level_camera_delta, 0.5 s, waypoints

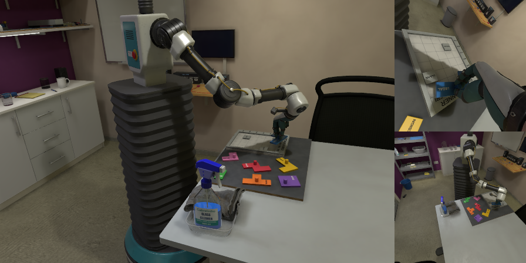R 371 576 1282, 0 100 2, -26 -2 96, 6, tips 15 36 124, 23 58 126, 6 57 125, -10 43 56, -22 41 51. Base. Camera 664, -2 38 92, 100 5 0

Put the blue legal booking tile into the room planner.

R479517507500465499494t502511496i499493498m500495499r500499500l500500500 B500500500
